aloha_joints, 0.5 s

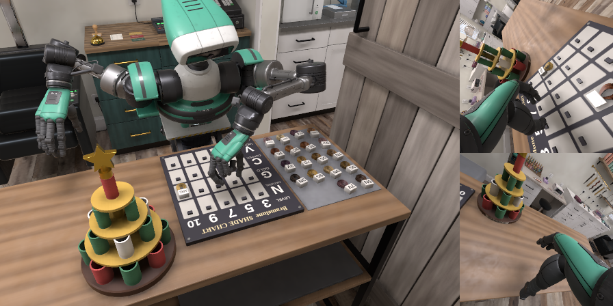R joints 80 131 -32 129 106 -73 35, 367 -436 1024, 1 -1 -100, 92 -38 1, 96, tips 15 -12 123, 21 106 124, 4 106 125, -13 107 122, -28 104 102. L joints 124 24 -90 85 109 -65 -29, 568 -47 939, 18 11 -98, -6 99 10, 38, tips 15 -21 124, 24 -73 125, 7 -73 125, -9 -40 65, -21 -39 59. Torso joints 115. Base. Camera 1183 -272 1503, -75 28 -60, 35 94 0
[2.168, 0.413, -1.574, 1.488, 1.907, -1.132, -0.506, 0.39, 0.015, -0.021, 0.124, 0.024, -0.073, 0.125, 0.007, -0.073, 0.125, -0.009, -0.040, 0.065, -0.021, -0.039, 0.059, 1.388, 2.286, -0.556, 2.248, 1.856, -1.270, 0.614, 1.00, 0.015, -0.012, 0.123, 0.021, 0.106, 0.124, 0.004, 0.106, 0.125, -0.013, 0.107, 0.122, -0.028, 0.104, 0.102, 0.115, 0.000, 0.000, 0.000]

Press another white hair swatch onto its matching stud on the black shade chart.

[2.136, 0.672, -1.556, 1.502, 1.964, -1.187, -0.700, 0.39, 0.015, -0.020, 0.124, 0.024, -0.074, 0.126, 0.007, -0.073, 0.125, -0.010, -0.040, 0.065, -0.021, -0.039, 0.059, 1.387, 2.286, -0.558, 2.249, 1.854, -1.268, 0.615, 1.00, 0.015, -0.012, 0.123, 0.021, 0.106, 0.124, 0.004, 0.106, 0.125, -0.013, 0.107, 0.122, -0.028, 0.104, 0.102, 0.116, 0.000, 0.000, 0.000]
